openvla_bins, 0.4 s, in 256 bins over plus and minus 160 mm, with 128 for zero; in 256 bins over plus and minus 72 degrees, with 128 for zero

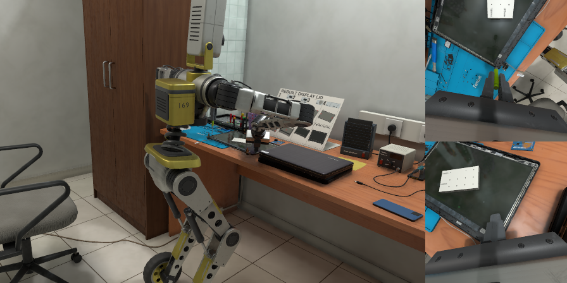R 221 35 1813, 4 57 82, 99 10 -11, 0. L 3 -129 1966, -6 95 30, -48 24 -84, 10. Base. Camera 1320, 4 -96 -29

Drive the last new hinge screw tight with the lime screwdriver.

128 128 128 128 128 128 0 128 133 129 128 128 128 0 128 128 128
